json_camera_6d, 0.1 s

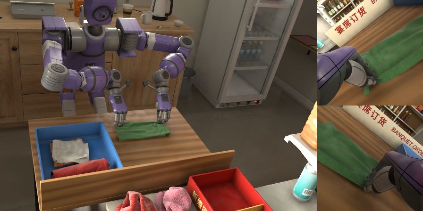R -182 86 1562, -11 89 44, 44 43 -79, 0, tips 15 38 126, 22 51 126, 4 49 126, -13 47 122. L 5 77 1635, -14 89 44, -33 -46 83, 0, tips 15 -41 125, 21 -48 125, 4 -49 126, -13 -47 122. Base. Camera 927, 16 -84 -52
{"right": {"position": [-0.182, 0.086, 1.562], "rotation": [0.892, -0.108, 0.438, 0.439, 0.435, -0.787], "gripper": 0.000, "thumb": [0.015, 0.038, 0.126], "index": [0.022, 0.051, 0.126], "middle": [0.004, 0.049, 0.126], "ring": [-0.013, 0.047, 0.122]}, "left": {"position": [0.005, 0.077, 1.635], "rotation": [-0.933, 0.028, -0.358, -0.331, -0.456, 0.826], "gripper": 0.000, "thumb": [0.015, -0.041, 0.125], "index": [0.021, -0.048, 0.125], "middle": [0.004, -0.049, 0.126], "ring": [-0.013, -0.047, 0.122]}, "base": [0.000, 0.000, 0.000]}

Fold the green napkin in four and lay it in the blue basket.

{"right": {"position": [-0.183, 0.089, 1.563], "rotation": [0.892, -0.106, 0.440, 0.439, 0.437, -0.785], "gripper": 0.000, "thumb": [0.016, 0.059, 0.119], "index": [0.020, 0.041, 0.122], "middle": [0.005, 0.042, 0.123], "ring": [-0.013, 0.047, 0.122]}, "left": {"position": [0.005, 0.079, 1.637], "rotation": [-0.933, 0.028, -0.358, -0.330, -0.457, 0.826], "gripper": 0.000, "thumb": [0.016, -0.059, 0.118], "index": [0.020, -0.041, 0.121], "middle": [0.005, -0.042, 0.123], "ring": [-0.013, -0.047, 0.122]}, "base": [0.000, 0.000, 0.000]}
